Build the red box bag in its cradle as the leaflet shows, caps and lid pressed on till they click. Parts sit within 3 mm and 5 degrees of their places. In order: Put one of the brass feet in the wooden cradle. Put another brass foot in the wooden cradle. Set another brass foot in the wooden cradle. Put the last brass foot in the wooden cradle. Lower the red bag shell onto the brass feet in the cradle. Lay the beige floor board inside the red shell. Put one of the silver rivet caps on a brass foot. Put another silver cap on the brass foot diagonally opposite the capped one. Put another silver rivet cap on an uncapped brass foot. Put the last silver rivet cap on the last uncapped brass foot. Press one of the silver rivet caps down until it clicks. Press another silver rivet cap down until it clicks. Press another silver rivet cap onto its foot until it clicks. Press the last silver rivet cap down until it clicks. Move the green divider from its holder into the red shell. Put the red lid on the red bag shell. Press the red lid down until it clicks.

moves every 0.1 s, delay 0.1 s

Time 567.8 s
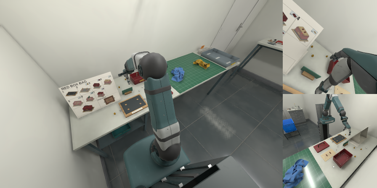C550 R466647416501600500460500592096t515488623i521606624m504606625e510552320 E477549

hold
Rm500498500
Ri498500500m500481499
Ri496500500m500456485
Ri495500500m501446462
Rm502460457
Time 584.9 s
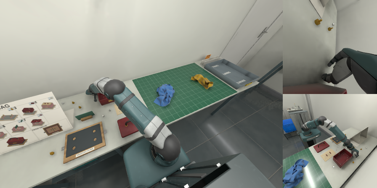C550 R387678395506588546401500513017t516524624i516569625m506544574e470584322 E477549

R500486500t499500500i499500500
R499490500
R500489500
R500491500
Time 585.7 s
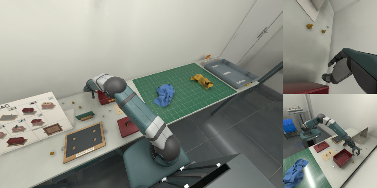C550 R386669395506588546401500513017t515524624i515569625m506544574e472579321 E477549

hold
R500480500
R500461501500501500500
R502455502497504502500
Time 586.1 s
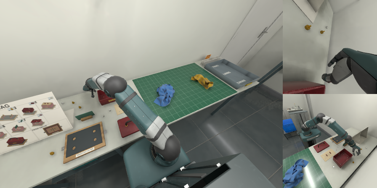C550 R386663395506588547401500513017t515524624i515569625m506544574e473577320 E477549

R504462504494507503500
R505474506492510503500
R506485506491512504500
R507493507490513504500
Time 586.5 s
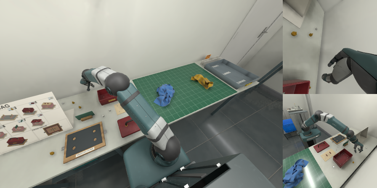C550 R388650396507592538403498524017t515524624i515569625m506544574e476572319 E477549

R507496507490513504500
R507499507490513504500
R506500507491513504500
R506499507491513504500
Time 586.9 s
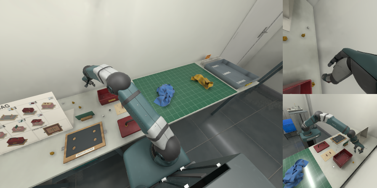C550 R390648398508597522410497543017t515524624i515569625m506544574e477573320 E477549

R507500507491513504500
R506500506493511503500
R505500504494508502500
R503499503496506502500
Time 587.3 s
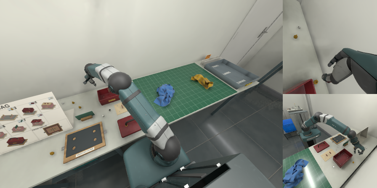C550 R393649400506599509418499558017t515524624i515569625m506544574e478574322 E477549

R502499502498504502500
R502500501499503501500
hold
R501500501
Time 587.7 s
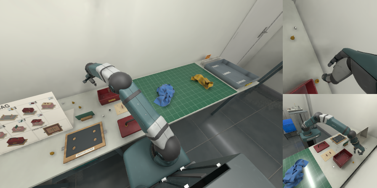C550 R394648401504600506422500562017t515524624i515569625m506544574e478574323 E477549

hold
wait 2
R489491488499499500500t500503500i500497500
R481484479497499501500t500509498i501492498m500500498
R489491488496505503500t500504499i500496499m500500499
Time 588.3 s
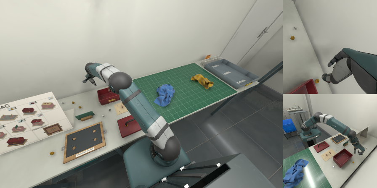C550 R392647399504600505422500562016t515525624i515569625m506544574e478574322 E477549

R505507505494512505500t500498500i500502500m500500501
R516517516493515505500m500500501
R519519518493516505500t500497501
R520519518493516505500
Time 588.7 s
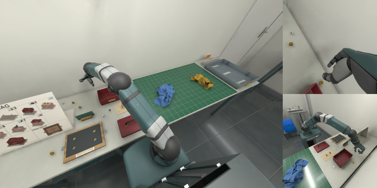C550 R392648399499600497431501572013t515527624i515567625m506544574e478574323 E477549

R521520520493516505500
R521523520493516505500
R520524519494516505500
R516524515496512504500
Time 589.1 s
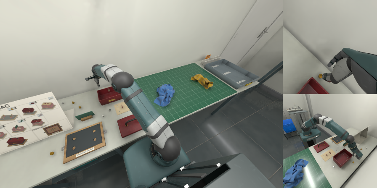C550 R400657406490599488449505586015t515526624i515568625m506544574e480577327 E477549

R512523510497508502500
R506518506498504501500
R503513503
R501508501
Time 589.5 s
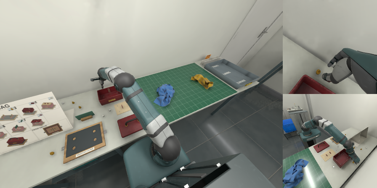C550 R404666411484597484461508592015t515526624i515568625m506544574e481581331 E477549

R501505500
hold
hold
hold
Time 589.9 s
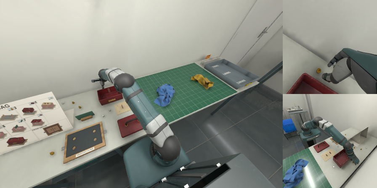C550 R405668411484598485461508592015t515526624i515568625m506544574e480582332 E477549

R494512497500499500500
R489523494500498500500
R489523495
R493514497
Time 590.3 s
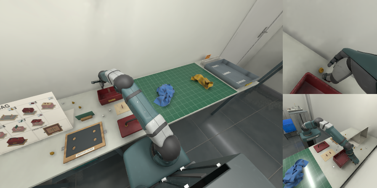C550 R402673410484598484460508591015t515526624i515568625m506544574e479585332 E477549

R496509498501499501500
R496509498
R497507498
hold
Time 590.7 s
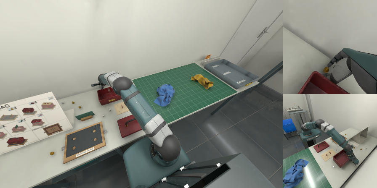C550 R400678409484598485458508591015t515526624i515568625m506544574e477588332 E477549

hold
R500501500i499500501
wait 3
Ri500501500
hold
R500500501i500502500
R500499501t500505500i500495500
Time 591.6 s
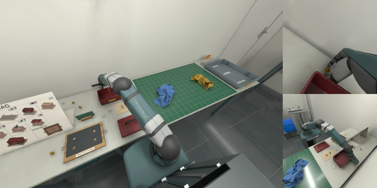C550 R400679409484598485458507591014t515526624i515567625m506543574e477589332 E477549

hold
Rt500505500i500494500
R500499500t500505500i501494500
Rt500505500i501494500
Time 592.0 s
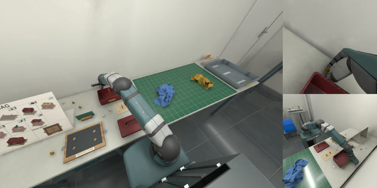C550 R400678409484598485458507591007t515531625i515562626m506543574e477589332 E477549

Rt500502499i500497499
Rt501506497i501493497m500500498
Rt501510496i501490496m500500497
Rt501511497m500500497
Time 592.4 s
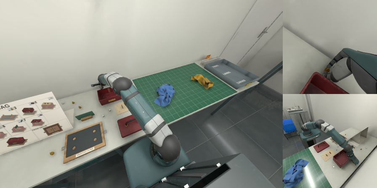C550 R400678409484598485458507591006t515531624i516560625m506544573e477589332 E477549

Rm500500497
Rm500500497
Rm500500497
Rm500500497
R500497500
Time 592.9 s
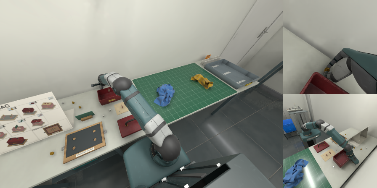C550 R400678409484598485458507591005t515532624i516560625m507544569e477589332 E477549

R500486501m500500497
R500473501
R500467501m500500497
R500465500
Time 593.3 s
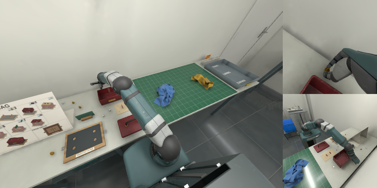C550 R400673409484598485458507591005t515532624i516560625m507544566e478586332 E477549

R500463498
R501461492m500501499
R503471475500498500500
R505484458500496499500
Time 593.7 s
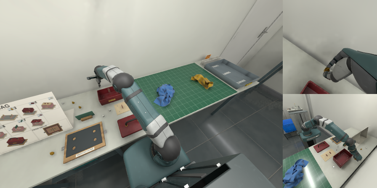C550 R400657408484597485458507591005t515532624i516560625m507544563e480578328 E477549

R507494448500495499500
R507498446500494500500
R507500446500494500500
R506500446500494500500
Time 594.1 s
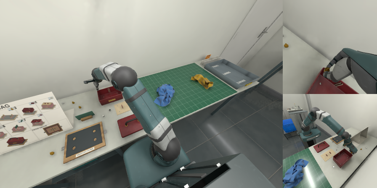C550 R403653389485598484452507588005t515532624i516560625m507545563e485563317 E477549

R506500446500494500500
R506500446500493500500
R506500446500493500500
R506500446500492500500
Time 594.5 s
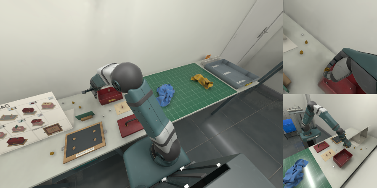C550 R406653366486598484444505583005t515532624i516560625m507545563e490553306 E477549

R506499446500492499500
R506499446500492499500
R506500445500491500500
R505500445500491500500
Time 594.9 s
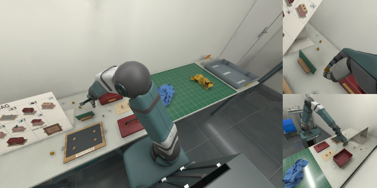C550 R410653344488598483435505576005t515532624i516560625m507545563e496546296 E477549

R505501445500491500500
R506502446500490500500
R506509447500490500500
R505517452499491500500
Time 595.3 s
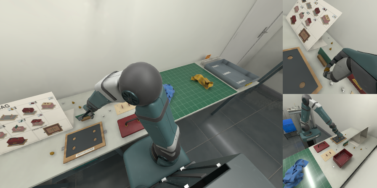C550 R413654322490598482425504566005t515532624i516560625m507545563e501542287 E477549

R502523466499493500500
R500526482
R499524493
R500520497
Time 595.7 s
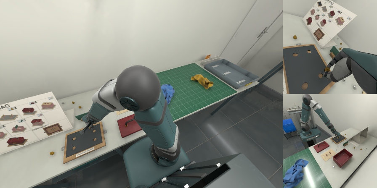C550 R415662308491598481419504559005t515532624i516560625m507545563e498543285 E477549

R500515499
R500512500
R500508500
R500506500
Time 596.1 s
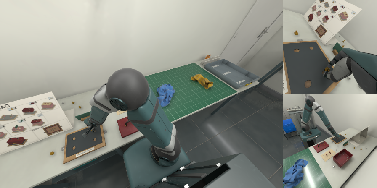C550 R415670307491598481419504558005t515532624i516560625m507545563e493545287 E477549

R500503500
hold
hold
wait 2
R500504502
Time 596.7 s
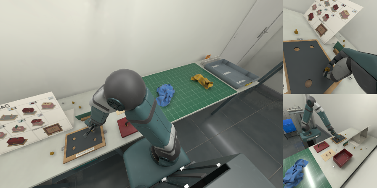C550 R415671307491598481419504558005t515532624i516560625m507545563e491546287 E477549

R501507502
R501507502500500500500
R501504501
R500502500
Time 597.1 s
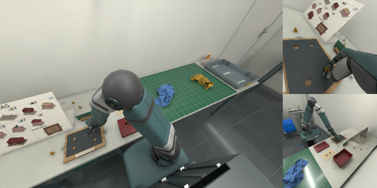C550 R415674308491598481419504559005t515532624i516560625m507545563e490547288 E477549

R500502500
hold
Rt501507498i501493498
R500500500t500502499i500498499
Rt500499500i500501500
Rt500497500i500503500
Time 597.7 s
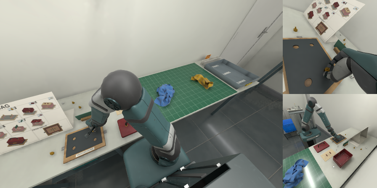C550 R415674308491598481419504559006t515532624i515561625m507545563e489548288 E477549

Rt500495500i500505500
Rt500494500i500507500m500498503
Rt500497500i499505500m500498505
Rm500498508
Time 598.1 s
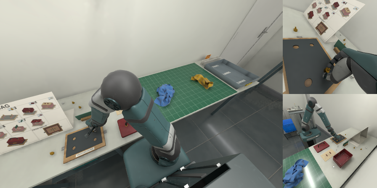C550 R415674308491598481419504559013t515527624i515566625m507544564e489548288 E477549

Rm499500506
Rm500500502
Ri500499500m500500502
Rm500500502
hold
R500498500t500499500i500501500m500501502
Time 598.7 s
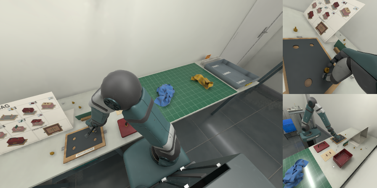C550 R415674308491598481419504559015t515526624i515569625m507542572e489548288 E477549

R497488498501498500500
R492479495503495500500
R485482490505490499500
R479493486507486499500
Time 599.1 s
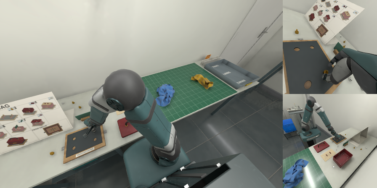C550 R414670307492598482417503556017t515525624i515570625m507543574e492546287 E477549

R475499483508484499500
R474500482509483500500
R474500482509483500500
R474500482509484500500
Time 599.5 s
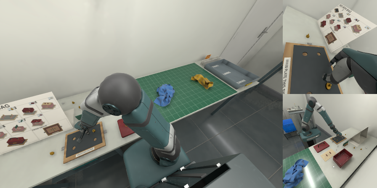C550 R404668301496600492407499536017t515525624i515570625m507543574e488548284 E477549

R474500482509484500500
R474499481509484501500
R474500481509484501500
R475500481509484501500
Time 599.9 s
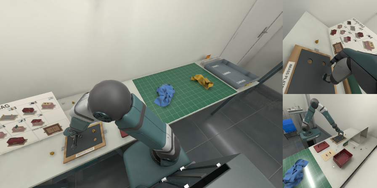C550 R393668294496600504401496512017t515525624i515570625m507543574e482551282 E477549

R474500481509484501500
R474500481510484501500
R474500480510484501500
R474500481510485502500
